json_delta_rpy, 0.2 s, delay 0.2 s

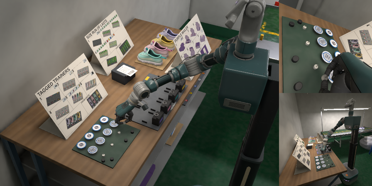R 571 9 869, 1 0 -100, 76 65 1, 3, tips 18 33 106, 18 58 108, 6 43 68, -10 41 61, -21 40 55. Base. Camera 84 1123 2115, 26 -72 -65, -94 -34 0

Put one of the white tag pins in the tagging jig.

{"arm": {"position": {"x": -18.7, "y": -41.4, "z": 12.8}, "rotation": {"roll": -0.1, "pitch": 0.0, "yaw": 4.4}, "grip": 0.00}}
